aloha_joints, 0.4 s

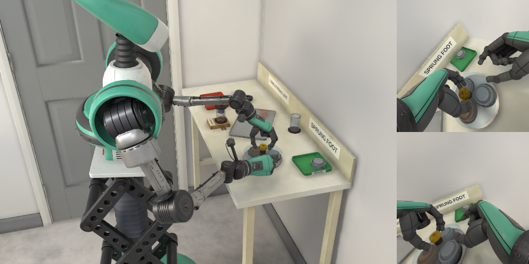R joints 22 16 -62 84 -61 -29 154, 499 113 69, 42 81 -41, 90 -34 26, 21, tips 15 22 124, 15 72 125, 6 43 74, -10 40 66, -21 39 60. L joints 15 34 -23 107 26 -68 19, 493 201 67, -1 -1 -100, -98 18 1, 42, tips 15 -18 124, 24 -76 125, 7 -75 125, -10 -42 64, -21 -39 59. Torso joints 330. Base. Camera 165 -1260 1020, 4 86 -51, 100 -7 -3
[0.256, 0.601, -0.397, 1.867, 0.453, -1.182, 0.339, 0.44, 0.015, -0.018, 0.124, 0.024, -0.076, 0.125, 0.007, -0.075, 0.125, -0.010, -0.042, 0.064, -0.021, -0.039, 0.059, 0.391, 0.271, -1.079, 1.470, -1.070, -0.506, 2.681, 0.22, 0.015, 0.022, 0.124, 0.015, 0.072, 0.125, 0.006, 0.043, 0.074, -0.010, 0.040, 0.066, -0.021, 0.039, 0.060, 0.330, 0.000, 0.000, 0.000]

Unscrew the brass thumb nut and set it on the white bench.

[0.491, 0.717, -0.502, 1.560, 1.276, -1.178, -0.792, 0.44, 0.015, -0.018, 0.124, 0.024, -0.076, 0.125, 0.007, -0.075, 0.125, -0.010, -0.041, 0.066, -0.021, -0.040, 0.059, 0.391, 0.272, -1.079, 1.470, -1.070, -0.506, 2.681, 0.23, 0.015, 0.021, 0.124, 0.015, 0.072, 0.125, 0.006, 0.043, 0.074, -0.010, 0.040, 0.066, -0.021, 0.040, 0.060, 0.330, 0.000, 0.000, 0.000]
